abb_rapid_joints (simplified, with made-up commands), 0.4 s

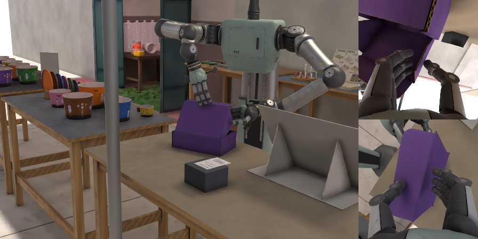R joints 98 23 -96 83 -72 23 137, 563 -17 220, -12 35 -93, 95 30 -1, 60, tips 0 -39 145, 23 38 147, 0 38 147, -23 38 146. L joints 58 48 -121 116 62 -29 -32, 556 99 138, 90 -42 -14, 39 90 -20, 22, tips 0 21 145, 23 -19 146, 0 -19 146, -23 -19 146. Torso joints 781. Base. Camera 2277 805 625, -84 -47 -25, -49 87 1
T_ROB_R: MoveAbsJ [98.2,22.5,-96.2,83.2,-72.2,23.3,137.4], v10, fine, tool0;
T_ROB_R: g_MoveTo 59.8;
T_ROB_R: Set_thumb [0.0,-39.4,145.2];
T_ROB_R: Set_index [23.0,37.8,146.5];
T_ROB_R: Set_middle [0.0,38.1,146.6];
T_ROB_R: Set_ring [-23.0,37.9,146.2];
T_ROB_L: MoveAbsJ [57.8,47.9,-121.0,116.3,61.7,-28.6,-32.1], v10, fine, tool0;
T_ROB_L: g_MoveTo 21.9;
T_ROB_L: Set_thumb [0.0,20.8,144.7];
T_ROB_L: Set_index [23.0,-19.0,146.5];
T_ROB_L: Set_middle [0.0,-18.7,146.4];
T_ROB_L: Set_ring [-23.0,-19.2,146.4];
Set_torso [780.7];
Set_base [0.0,0.0,0.0];

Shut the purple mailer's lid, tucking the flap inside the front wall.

T_ROB_R: MoveAbsJ [98.1,22.6,-96.2,83.3,-72.1,23.2,137.4], v10, fine, tool0;
T_ROB_R: g_MoveTo 61.0;
T_ROB_R: Set_thumb [0.0,-39.6,145.4];
T_ROB_R: Set_index [23.0,38.1,146.6];
T_ROB_R: Set_middle [0.0,38.3,146.6];
T_ROB_R: Set_ring [-23.0,38.2,146.2];
T_ROB_L: MoveAbsJ [55.2,52.5,-122.5,121.9,65.2,-25.2,-37.1], v150, fine, tool0;
T_ROB_L: g_MoveTo 22.3;
T_ROB_L: Set_thumb [0.0,21.1,144.3];
T_ROB_L: Set_index [23.0,-18.5,146.4];
T_ROB_L: Set_middle [0.0,-19.1,146.5];
T_ROB_L: Set_ring [-23.0,-19.4,146.4];
Set_base [0.0,-0.2,0.0];
